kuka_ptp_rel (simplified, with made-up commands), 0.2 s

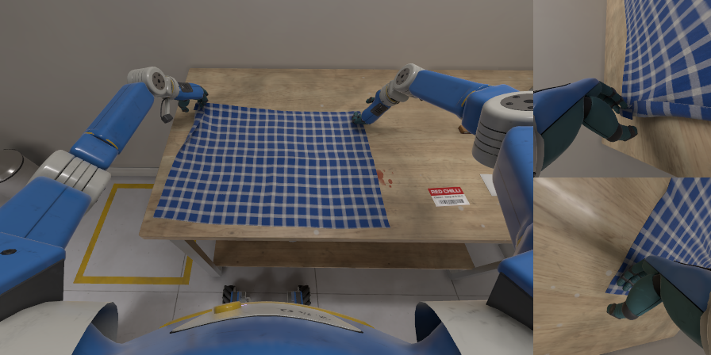R joints 67 45 -89 39 126 -43 -169, 768 -345 920, 84 0 -55, -48 49 -73, 40, tips 15 19 125, 21 74 125, 4 74 125. L joints 46 32 -26 53 61 -47 -60, 768 253 934, 37 22 -90, -55 84 -2, 39, tips 15 -20 125, 22 -73 125, 4 -74 125. Torso joints 722. Base. Head 0 58. Camera 124 -1 1498, 53 0 -85, 0 -100 0

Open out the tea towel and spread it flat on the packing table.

R: PTP_REL {A1 -0.31, A2 -0.68, A3 1.52, A4 -2.16, A5 0.91, A6 -0.88, A7 -1.78}
R: GRIP(40.0)
L: PTP_REL {A1 0.02, A2 0.49, A3 0.08, A4 0.98, A5 -0.18, A6 -0.65, A7 0.69}
L: SET_index({index_x -0.9, index_y -0.6, index_z 0.2})
